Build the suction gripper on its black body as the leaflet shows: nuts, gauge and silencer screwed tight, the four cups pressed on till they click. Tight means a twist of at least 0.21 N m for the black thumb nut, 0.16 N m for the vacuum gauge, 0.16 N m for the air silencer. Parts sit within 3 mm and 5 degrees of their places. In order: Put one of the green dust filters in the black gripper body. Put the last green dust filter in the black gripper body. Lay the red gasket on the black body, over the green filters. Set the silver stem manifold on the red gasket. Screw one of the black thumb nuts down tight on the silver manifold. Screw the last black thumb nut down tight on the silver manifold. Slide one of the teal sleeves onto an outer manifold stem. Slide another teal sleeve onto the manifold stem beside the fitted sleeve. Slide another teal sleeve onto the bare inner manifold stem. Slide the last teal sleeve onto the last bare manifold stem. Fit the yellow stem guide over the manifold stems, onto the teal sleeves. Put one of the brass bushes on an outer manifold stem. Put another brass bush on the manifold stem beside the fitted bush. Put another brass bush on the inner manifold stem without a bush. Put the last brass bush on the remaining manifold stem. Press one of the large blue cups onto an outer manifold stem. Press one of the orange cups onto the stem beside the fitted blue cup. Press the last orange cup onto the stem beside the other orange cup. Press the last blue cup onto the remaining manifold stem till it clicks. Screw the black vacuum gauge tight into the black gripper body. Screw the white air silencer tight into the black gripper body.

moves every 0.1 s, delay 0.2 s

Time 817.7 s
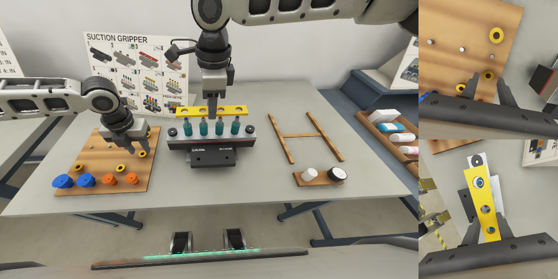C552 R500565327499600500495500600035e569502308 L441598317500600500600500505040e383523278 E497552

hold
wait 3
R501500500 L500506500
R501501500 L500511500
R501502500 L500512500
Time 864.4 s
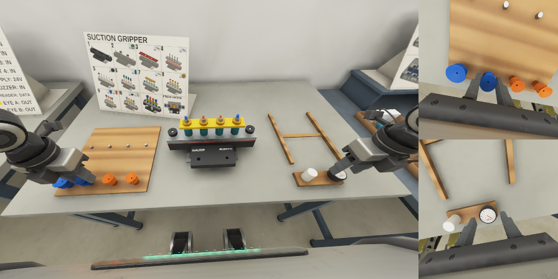C552 R596593297500600500600500505053e627536232 L409594292500600500600500505031e368528233 E497552

Re500500501 L537470512e504483540
L544471514e508476548
L546473516
L548476516
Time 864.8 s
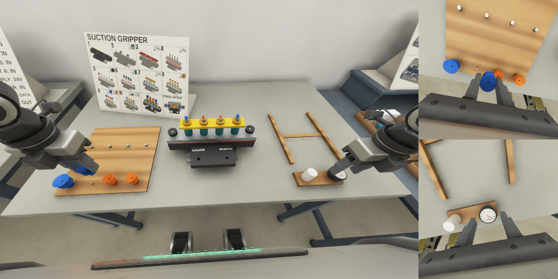C552 R596593297500600500600500505053e628536232 L421582296500600500600500505031e370521249 E497552

L549478516
L549479516
L550480517e534476544
L550482517e538476540
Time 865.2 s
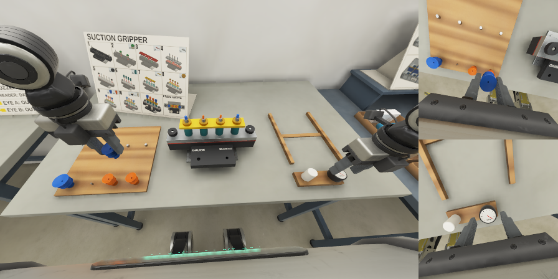C552 R596593297500600500600500505053e627536232 L442571303499600500600501505031e381511271 E497552

L550483517
L551484517
L551485517
L552486517
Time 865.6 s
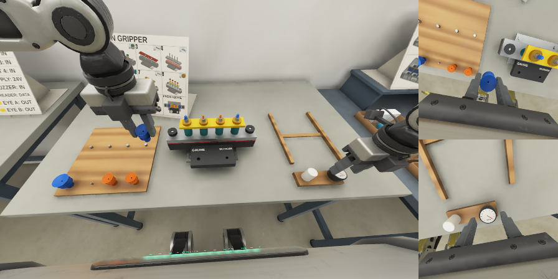C552 R596593297500600500600500505053e627536232 L464563310499600500600501505031e399502288 E497552

L552487517e548489521
L551488517e550492518
L551490517e550494514
L552492518
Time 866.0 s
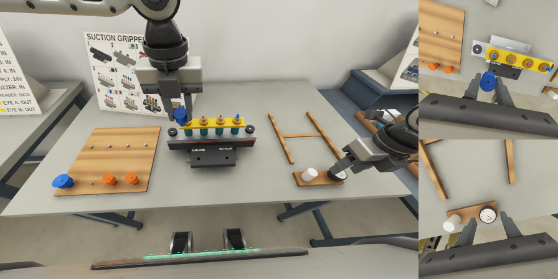C552 R596593297500600500600500505053e627536232 L487557318500600500600500505031e420498298 E497552

L551494518
L545499515
L537504513
L525508510
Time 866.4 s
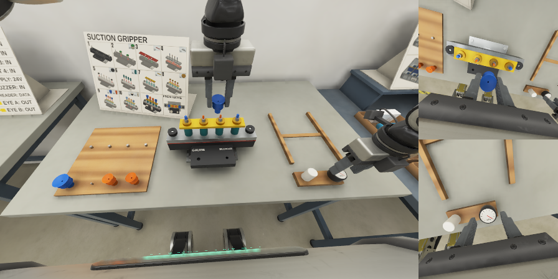C552 R596593297500600500600500505053e627536232 L509554325500600499600500505031e443498302 E497552

L515511506
L506513504
L501512502
L499507500
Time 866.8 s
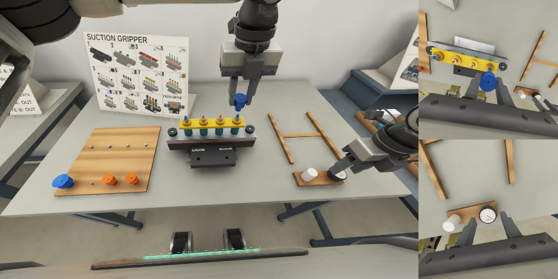C552 R596593297500600500600500506053e627536232 L519558328500600500600500505033e452502303 E497552

L499502500
hold
L500500501500500500491
Le500496498
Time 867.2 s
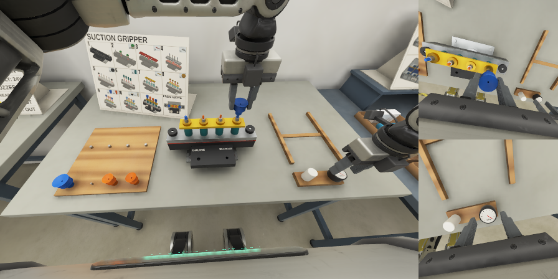C552 R596593297500600500600500505053e627536232 L519560328500600500600500505037e451503304 E497552

hold
hold
hold
hold
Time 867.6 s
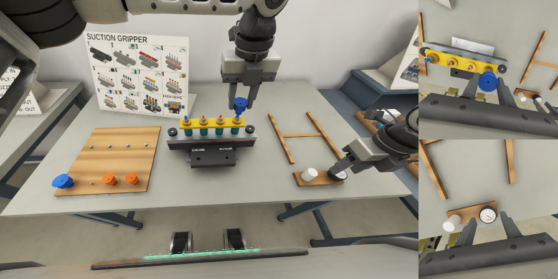C552 R596593297500600500600500505053e627536232 L519560328500600500600500505038e451502303 E497552

hold
L500501500
L499502500
L499504500
L500505500
L500506500
L500505500
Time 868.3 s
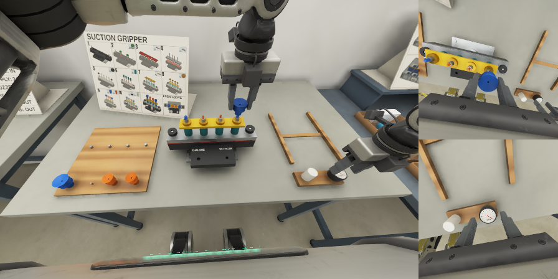C552 R596593297500600500600500505053e627536232 L519561328500600500600500505038e451502303 E497552

L500503500
hold
hold
hold
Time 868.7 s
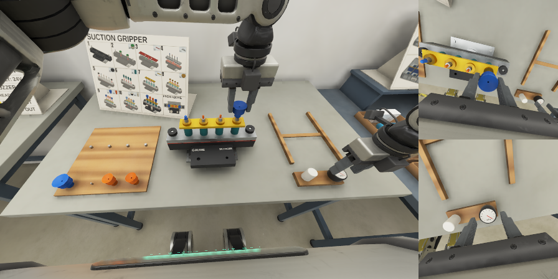C552 R596593297500600500600500505053e627536232 L519563328500600500600500505038e451503304 E497552

L500504500
L500507500
L500508500
L500510500
L500511500
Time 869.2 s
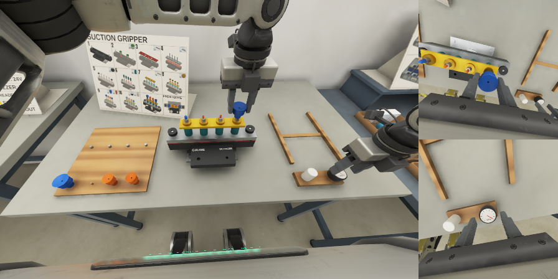C552 R596593297500600500600500505053e628536232 L519564329500600500600500505038e451504304 E497552

L500511500
L499511500
hold
L499508500
L499504500
L499501500
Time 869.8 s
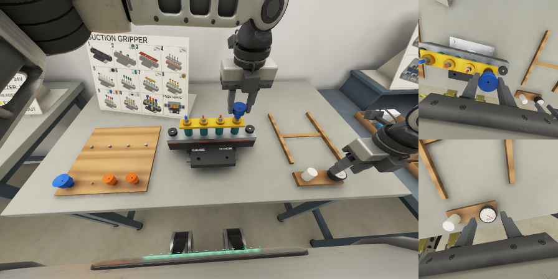C552 R596593297500600500600500505053e628536233 L519564329500600500600500505038e451504304 E497552

L499498499
hold
hold
L499497500
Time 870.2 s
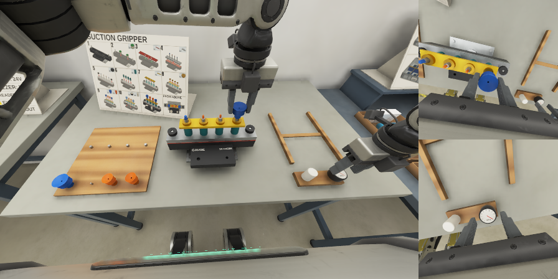C552 R596593297500600500600500506053e627536232 L519564328500600500600500505038e451504304 E497552

hold
L500500500
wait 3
L500500500500500500513
hold
hold
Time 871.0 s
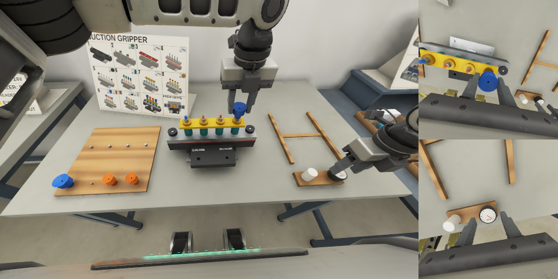C552 R596593297500600500600500505053e627536232 L519564328500600500600500505046e451504304 E497552

hold
L500499500
L499491499
L499480499
L498477499
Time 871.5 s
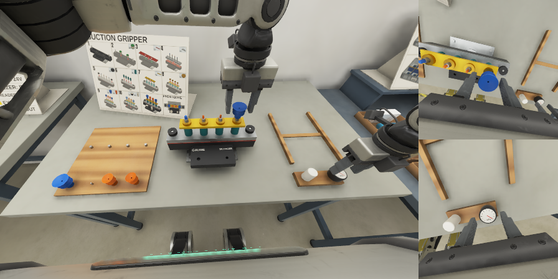C552 R596593297500600500600500505053e627536232 L519562328500600500600500505051e451503304 E497552

L496480498
L487487494
L478492490500499500497
L466500485500499500497e463492497
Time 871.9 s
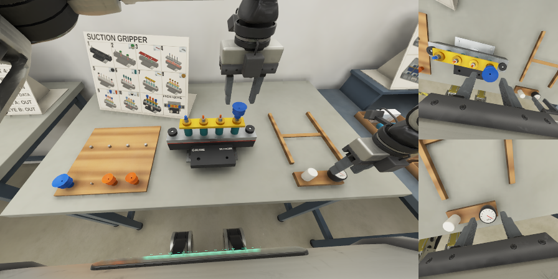C552 R596593297500600500600500505053e627536232 L516554327500600500600500505051e448499303 E497552

L457507481500499500500e453494495
L452512478500498500500e449499493
L452515478e450503491
L452518479499499501500e452506488
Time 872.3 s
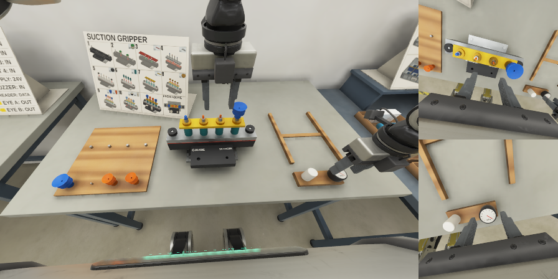C552 R596593297499600500600500505053e627536232 L499556319501600501600499507048e429497300 E497552

L453520479499498501497e453507485
L453521479
L454521479499498500500
L454523479
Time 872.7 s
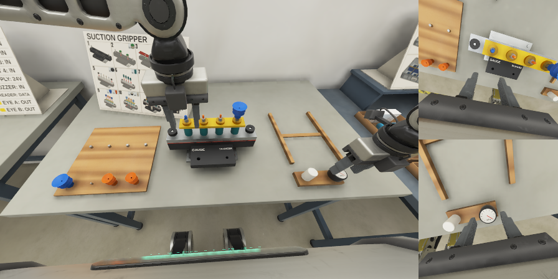C552 R596593297499600500600501505053e627536232 L478564310500600501600500509045e408500294 E497552

L455524480500499500500
L456525480500499501500e461516470
L456526480500498501497e464517466
L460527482e466519465
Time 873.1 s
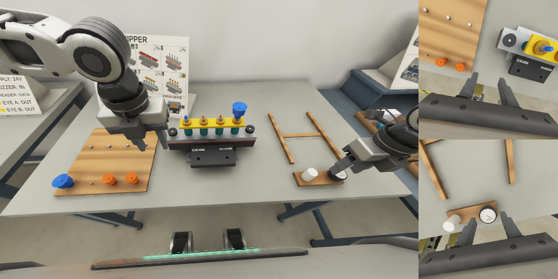C552 R596593297499600500600501505053e628536232 L459575301501600500599499511045e390508282 E497552

L464527484e473520467
L473524488499499501497
L483521492
L492517496
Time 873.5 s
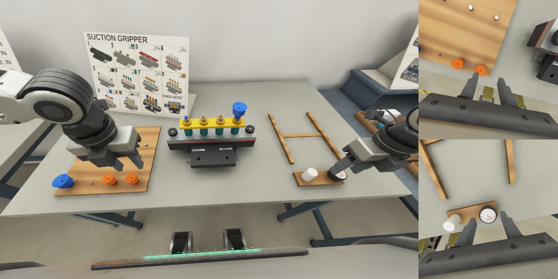C552 R596593297500600500600500505053e628536232 L444586294500600500599500513042e378516268 E497552

L497513499
L499507500
hold
hold
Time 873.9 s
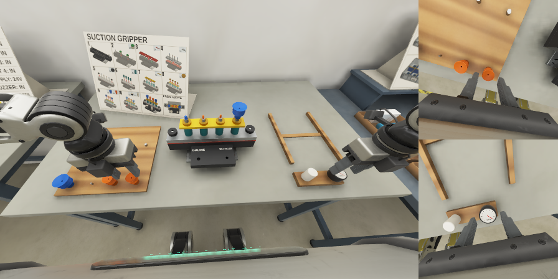C552 R596593297500600500600500505053e627536232 L441592293500600500599500514042e377519267 E497552

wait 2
L500509500
L501518500
L501519500
L500515500
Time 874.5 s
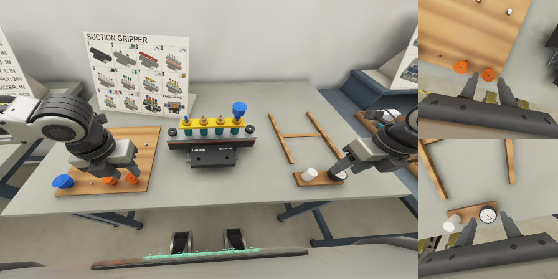C552 R596593297500600500600500505053e627536232 L441594293500600500599500514042e377520268 E497552

hold
hold
L500500500
L500500500501500499478
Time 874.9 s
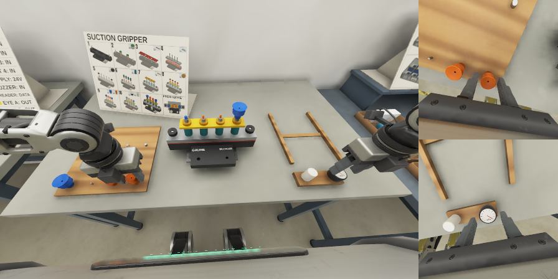C552 R596593297500600500600500505053e627536232 L442600293500600500599500514042e378522269 E497552

hold
L500500500500500500500
hold
hold
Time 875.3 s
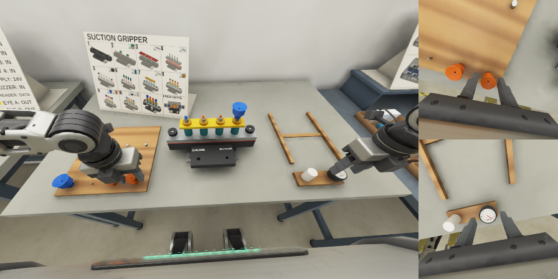C552 R596593297500600500600500505053e627536232 L442600293500600500599500514042e377522268 E497552

hold
hold
hold
hold
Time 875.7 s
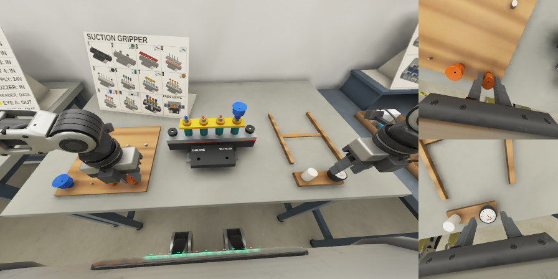C552 R596593297500600500600500505053e627536232 L442600293500600500599500514023e377522268 E497552

hold
L500491500500500500496
L501481500
L505474503500498500500e502486501
L511472506500496500500
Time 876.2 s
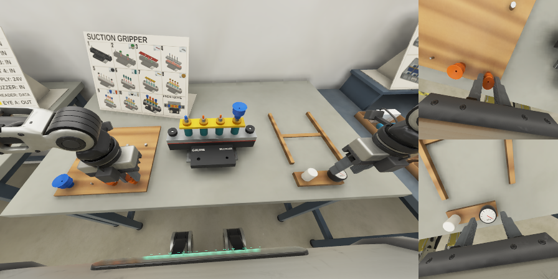C552 R596593297500600500600500505053e627536232 L442596293500600500599500514022e377521268 E497552

L522468512500492500500
L532465517500489500500
L538465520499487500500
L540468521499486500500e536475533
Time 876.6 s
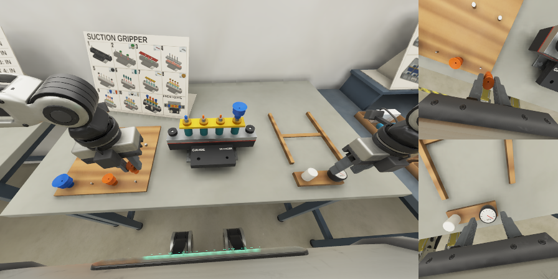C552 R596593297500600500600500505053e628536232 L451582298500600501597500525022e383513276 E497552

L541470522500486500500e537476529
L542472522501486499500e538479525
L543474523501485499500
L544475523500485500500
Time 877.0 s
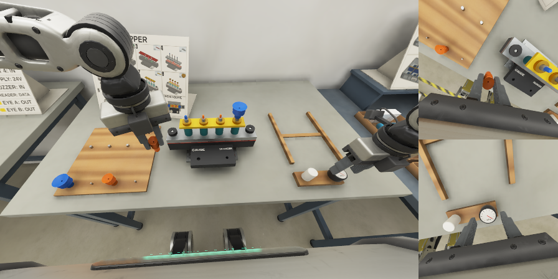C552 R596593297500600500600500505053e627536232 L468568307500600500590500545022e399503289 E497552

L545477524500485500500
L545479524501485499500
L544482524501485499500
L542486523500485500500e545492509
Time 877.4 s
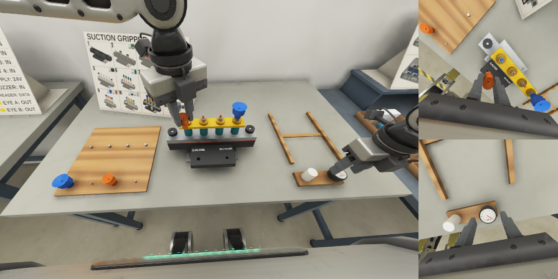C552 R596593297500600500600500505053e627536232 L488558318500600500577500564022e419497297 E497552

L536493519500487500500e540495506
L529499516501490499500
L518506511501494499500
L510512506501496500500
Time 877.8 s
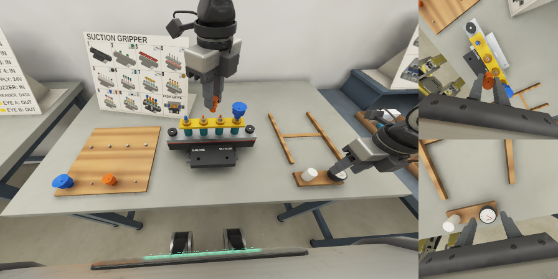C552 R596593297500600500600500505053e627536232 L503554326500600500563500578022e436495301 E497552

L504513503
L501511501
L500507500
hold
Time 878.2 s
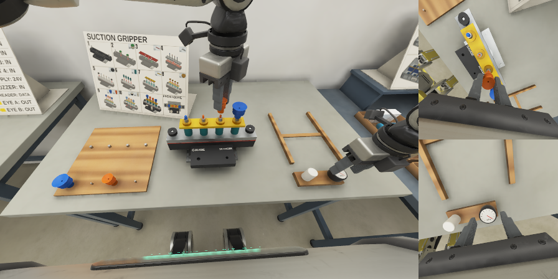C552 R596593297500600500600500506053e627536232 L506559328500600500560500580025e439498302 E497552

hold
L500500500500500500492
hold
hold
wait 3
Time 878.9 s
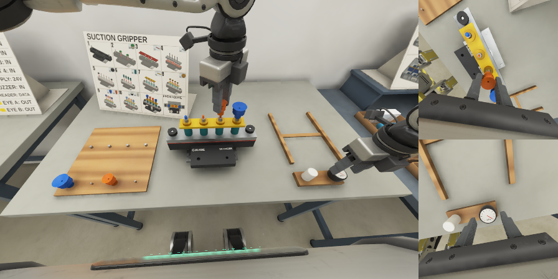C552 R596593297500600500600500505053e627536232 L506560328500600501560500580028e439498302 E497552

L500501500
L501502500
L501504500
L500505500
L500506500
L500505500
